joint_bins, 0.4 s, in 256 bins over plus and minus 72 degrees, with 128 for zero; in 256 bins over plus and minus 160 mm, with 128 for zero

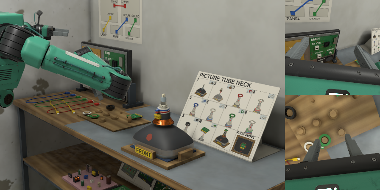R joints 62 29 -75 116 -131 102 94, 528 -85 128, 31 -8 -95, -27 -96 -1, 59. L joints 21 17 15 136 -126 77 -11, 557 261 397, 85 -52 -10, -52 -85 -2, 110. Torso joints 653. Base. Camera -538 -1754 637, 61 76 -25, 78 -62 0

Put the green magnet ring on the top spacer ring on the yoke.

122 120 121 118 118 121 129 137 128 128 128 128 128 128 128 255 128 128 128 128
